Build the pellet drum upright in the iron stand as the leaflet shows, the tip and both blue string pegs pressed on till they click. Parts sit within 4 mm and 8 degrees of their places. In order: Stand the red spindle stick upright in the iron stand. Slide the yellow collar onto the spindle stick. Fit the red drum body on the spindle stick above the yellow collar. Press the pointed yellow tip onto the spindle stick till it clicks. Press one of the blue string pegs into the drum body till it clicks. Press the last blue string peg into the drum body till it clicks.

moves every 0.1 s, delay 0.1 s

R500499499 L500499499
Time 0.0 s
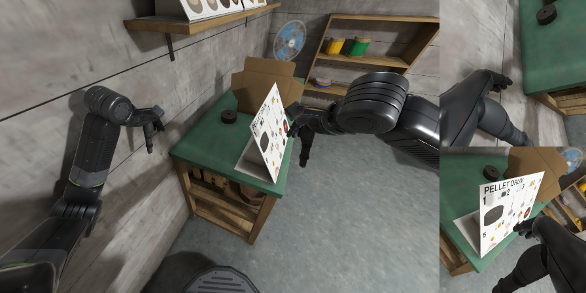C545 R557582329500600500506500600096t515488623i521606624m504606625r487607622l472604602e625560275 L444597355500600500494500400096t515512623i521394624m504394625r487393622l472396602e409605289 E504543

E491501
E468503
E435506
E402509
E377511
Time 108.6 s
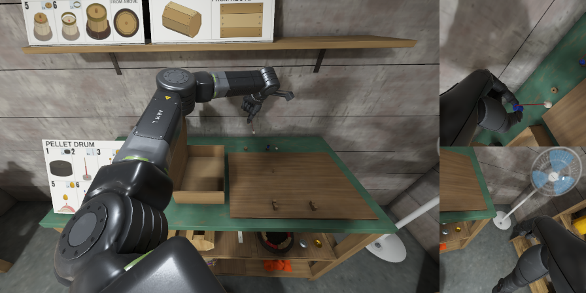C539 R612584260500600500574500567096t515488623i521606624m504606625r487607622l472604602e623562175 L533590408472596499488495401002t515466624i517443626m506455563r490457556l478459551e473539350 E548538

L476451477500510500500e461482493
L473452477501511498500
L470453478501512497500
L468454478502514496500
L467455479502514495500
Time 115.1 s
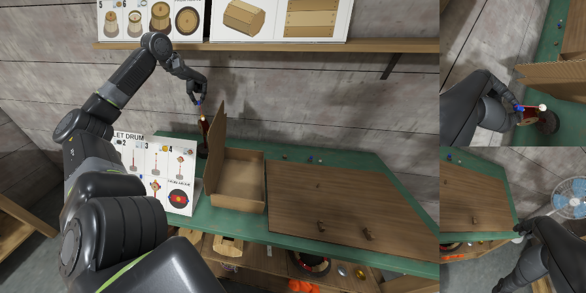C539 R612584260500600500574500567096t515488623i521606624m504606625r487607622l472604602e623562175 L479567397499599512414505449002t516467624i517443626m506455563r490457556l478459551e414558333 E548538

L491555515498510500500
L496554516498509500500e499506498
L508546518499507500500
L520534518500505500500
L524521515
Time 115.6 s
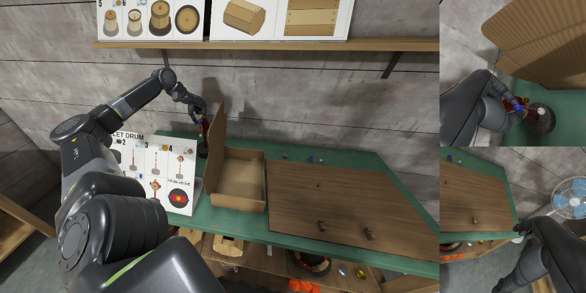C539 R612583260500600500574500567096t515488623i521606624m504606625r487607622l472604602e624562175 L478592406500600509407503462002t516467624i517443626m506455563r490457556l478459551e413561331 E548538

L521512511
L512504505
hold
hold
hold
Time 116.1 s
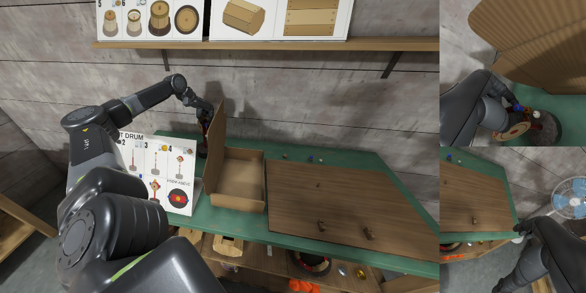C539 R612583260500600500574500567096t515488623i521606624m504606625r487607622l472604602e623562175 L484597410500600509407503463002t516467624i517443626m506455563r490457556l478459551e418557336 E548538

L501498499
hold
hold
L501498499
hold
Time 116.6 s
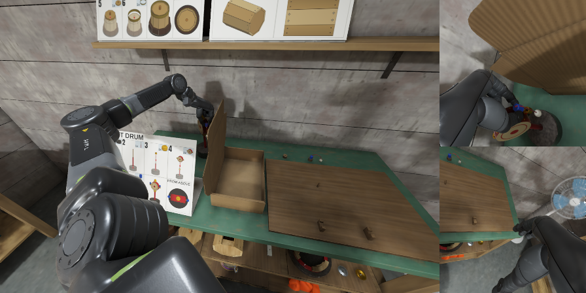C539 R612583260500600500574500567096t515488623i521606624m504606625r487607622l472604602e623562175 L485597410500600509407503463002t516467624i517443626m506455563r490457556l478459551e418557336 E548538

hold
hold
hold
hold
hold
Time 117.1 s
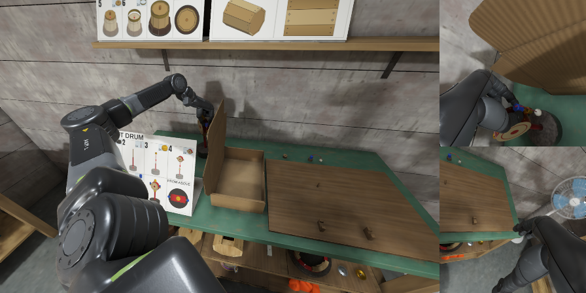C539 R612583260500600500574500567096t515488623i521606624m504606625r487607622l472604602e623562175 L485597410500600509407503463002t516467624i517443626m506455563r490457556l478459551e418557336 E548538

hold
hold
hold
hold
hold
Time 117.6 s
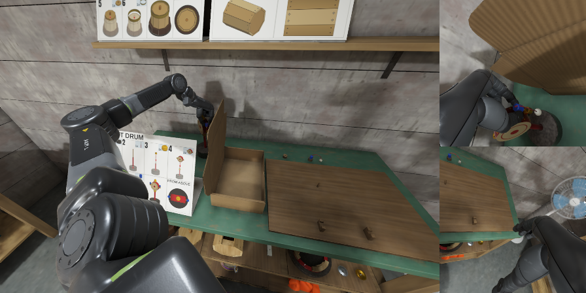C539 R612583260500600500574500567096t515488623i521606624m504606625r487607622l472604602e623562175 L485597410500600509407503463002t516467624i517443626m506455563r490457556l478459551e418557336 E548538

hold
hold
L501500498501500501500
L502502498502500501500
L502502498
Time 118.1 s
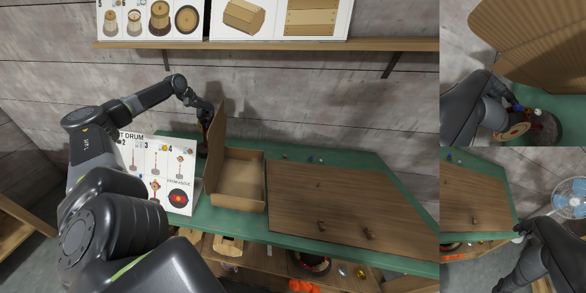C539 R612583260500600500574500567096t515488623i521606624m504606625r487607622l472604602e623562175 L485597409499599510407503464002t516467624i517443626m506455563r490457556l478459551e418557336 E548538

L501502498
hold
hold
hold
hold
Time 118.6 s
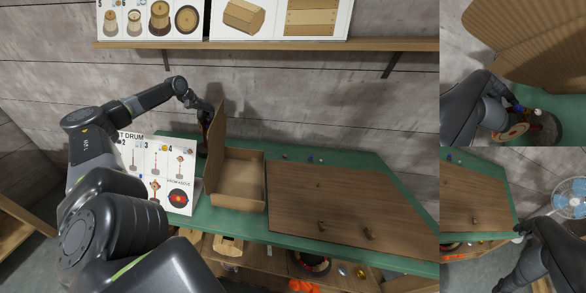C539 R612583260500600500574500567096t515488623i521606624m504606625r487607622l472604602e623562175 L485598409499599511407503464002t516467624i517443626m506455563r490457556l478459551e417557335 E548538

hold
hold
L500499499
hold
hold
